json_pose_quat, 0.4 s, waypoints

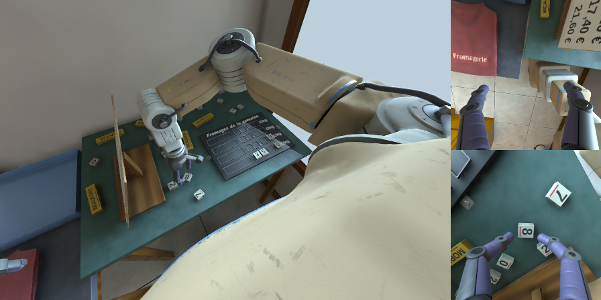R 382 -104 905, 0 0 -100, -57 82 0, 40, tips 0 -28 146, 0 28 147. L 286 294 1126, 0 0 -100, 0 -100 0, 126, tips 0 75 146, 0 -74 147. Base. Head -40 54. Camera 74 -46 1431, 45 -38 -81, -64 -77 0
{"right": {"position": [0.382, -0.104, 0.905], "rotation": [0.002, 0.299, -0.954, 0.001], "gripper": 0.040, "thumb": [0.000, -0.028, 0.146], "index": [0.000, 0.028, 0.147]}, "left": {"position": [0.286, 0.294, 1.126], "rotation": [0.001, 1.000, 0.001, -0.001], "gripper": 0.126, "thumb": [0.000, 0.075, 0.146], "index": [0.000, -0.074, 0.147]}, "base": [0.000, 0.000, 0.000], "head": [-0.700, 0.936]}

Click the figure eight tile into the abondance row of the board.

{"right": {"position": [0.382, -0.103, 0.888]}}
